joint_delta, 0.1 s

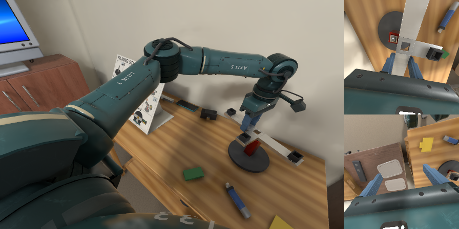R joints 95 68 -69 120 -75 111 -125, 358 -293 253, 0 0 -100, 0 100 0, 110. L joints 100 15 -101 70 -77 87 -58, 539 57 155, -1 1 -100, -92 39 1, 36. Torso joints 354. Base. Head 39 39. Camera 96 53 493, 60 48 -63, 62 -78 0

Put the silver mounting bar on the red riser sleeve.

R500500500500500500500500 L496481501464501503488464
